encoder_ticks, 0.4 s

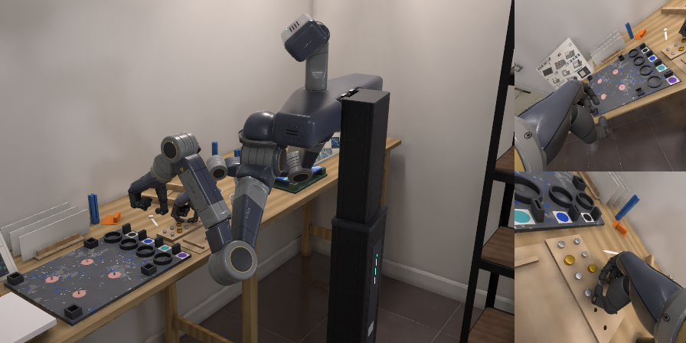R joints 33 39 -78 85 24 -59 25, 530 -48 11, 0 0 -100, 92 39 0, 3, tips 18 32 107, 19 58 109, 6 43 74, -10 41 66, -21 39 60. L joints 98 56 -46 127 74 -106 7, 322 381 273, 0 0 -100, -100 0 0, 15, tips 17 -26 107, 17 -68 108, 6 -44 74, -10 -40 66, -21 -39 60. Torso joints 619. Base. Camera -589 1463 934, 45 -82 -36, -88 -48 0
2418,2496,1162,3014,2317,1371,2336,3,18,32,107,19,58,109,6,43,74,-10,41,66,-21,39,60,3163,2690,1520,3492,2893,847,2128,15,17,-26,107,17,-68,108,6,-44,74,-10,-40,66,-21,-39,60,619,0,0,2048

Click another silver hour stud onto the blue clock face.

2418,2496,1162,3014,2317,1371,2336,0,18,34,105,19,54,106,6,43,73,-10,41,65,-21,39,59,3163,2691,1520,3492,2893,847,2128,15,17,-26,107,17,-68,108,6,-44,73,-10,-40,66,-21,-39,60,619,0,0,2048
